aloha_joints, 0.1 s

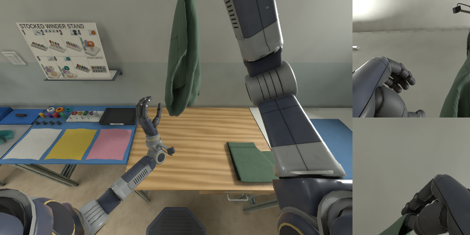R joints 1 104 -37 68 16 -79 33, 651 -26 972, 74 6 -67, 67 5 74, 0, tips 14 39 125, 22 49 125, 6 49 126, -12 47 122, -28 49 110. L joints 45 16 -86 83 45 76 -4, 504 92 610, 86 -26 44, 21 -60 -77, 45, tips 15 -17 124, 21 -77 125, 4 -77 125, -12 -77 122, -28 -79 109. Torso joints 768. Base. Head 0 49. Camera 113 0 966, 66 0 -75, 0 -100 0
[0.792, 0.286, -1.509, 1.440, 0.789, 1.321, -0.071, 0.47, 0.015, -0.017, 0.124, 0.021, -0.077, 0.125, 0.004, -0.077, 0.125, -0.012, -0.077, 0.122, -0.028, -0.079, 0.109, 0.025, 1.809, -0.646, 1.180, 0.278, -1.386, 0.572, 0.00, 0.014, 0.039, 0.125, 0.022, 0.049, 0.125, 0.006, 0.049, 0.126, -0.012, 0.047, 0.122, -0.028, 0.049, 0.110, 0.768, 0.000, 0.000, 0.000, 0.002, 0.852]

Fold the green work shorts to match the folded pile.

[0.793, 0.285, -1.510, 1.440, 0.789, 1.321, -0.071, 0.47, 0.015, -0.017, 0.124, 0.021, -0.077, 0.125, 0.004, -0.076, 0.125, -0.012, -0.077, 0.121, -0.028, -0.079, 0.109, 0.024, 1.811, -0.646, 1.179, 0.279, -1.388, 0.571, 0.01, 0.019, 0.076, 0.105, 0.019, 0.029, 0.116, 0.005, 0.037, 0.119, -0.012, 0.047, 0.122, -0.028, 0.049, 0.110, 0.768, 0.000, 0.000, 0.000, 0.001, 0.852]
